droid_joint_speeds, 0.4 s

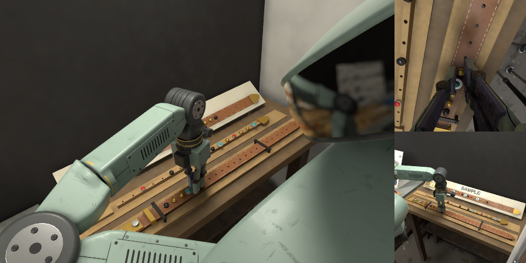R joints -62 109 72 130 65 91 1, 562 -49 32, 0 0 -100, -95 -30 0, 11. Torso joints 579. Base. Camera 139 205 576, 67 -44 -60, -60 -80 -8

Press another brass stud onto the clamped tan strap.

[0.00, 0.00, 0.02, 0.00, 0.01, -0.01, 0.00, 0.78, 0.000, 0.000, 0.000, 0.000]
